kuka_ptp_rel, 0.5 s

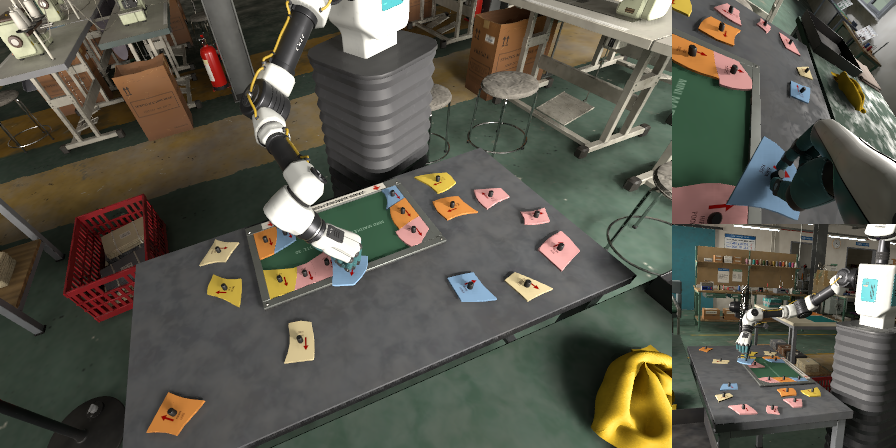R joints 6 53 73 85 -67 -63, 401 -516 72, -1 0 -100, 75 66 0, 2, tips 15 34 124, 16 58 126, 6 44 66, -10 41 59, -22 40 53. Torso joints 445. Base. Camera 819 -797 737, -58 37 -72, 64 76 -13

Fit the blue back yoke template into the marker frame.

PTP_REL {A1 -23.77, A2 8.80, A3 27.78, A4 4.64, A5 12.83, A6 5.34}
GRIP(0.0)
